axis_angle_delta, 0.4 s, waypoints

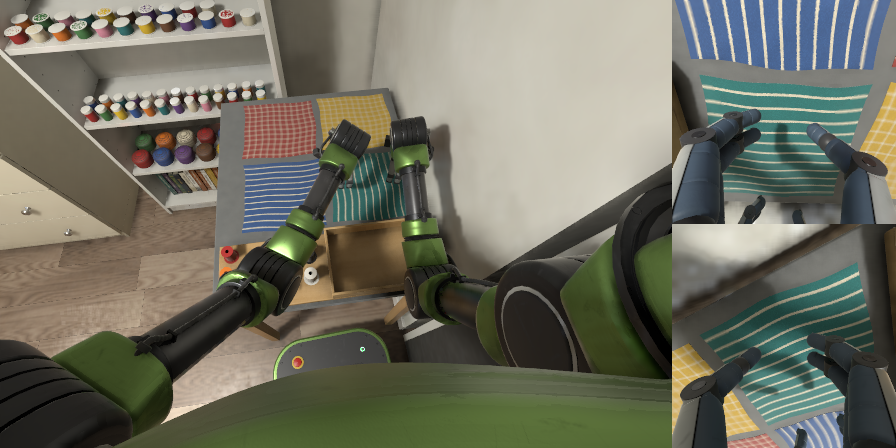R 598 -287 67, 0 0 -100, -93 38 0, 50, tips 0 -34 146, 12 33 147, -12 33 147. L 609 -133 67, 0 0 -100, 99 -11 0, 50, tips 0 34 146, 12 -33 147, -12 -33 147. Base. Camera 95 -13 808, 43 -8 -90, -18 -98 0

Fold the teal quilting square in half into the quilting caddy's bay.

right position: -0.1 0.1 -1.3; gripper: 5.1; thumb: 0.0 0.0 0.0; index: 0.0 0.0 0.0; middle: 0.0 0.0 0.0
left position: 0.0 0.1 -1.4; rotation: -0.95 0.30 -0.07 0.2; gripper: 5.0; thumb: 0.0 0.0 0.0; index: 0.0 0.0 0.0; middle: 0.0 0.0 0.1
base: 0.0 0.0 0.0
